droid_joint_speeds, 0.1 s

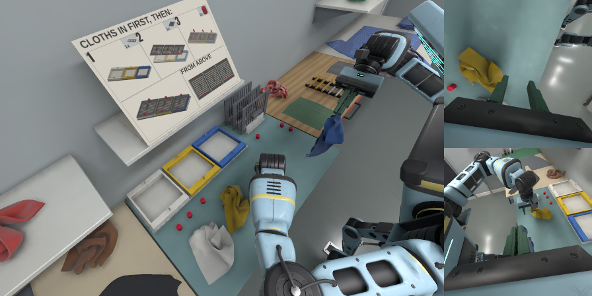R joints 120 33 -62 116 111 -60 -1, 383 34 404, 0 82 -58, 100 0 0, 3. L joints 125 61 -104 118 93 -84 -34, 437 294 133, -1 0 -100, -100 0 1, 40. Torso joints 429. Base. Camera 280 601 821, 50 -41 -76, -71 -69 -9

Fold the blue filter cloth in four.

[-0.43, -0.14, -0.11, -0.63, -0.10, -0.05, -0.79, 0.97, 0.01, 0.02, 0.00, 0.03, 0.00, 0.00, 0.00, 0.63, -0.001, -0.003, -0.001, 0.00]
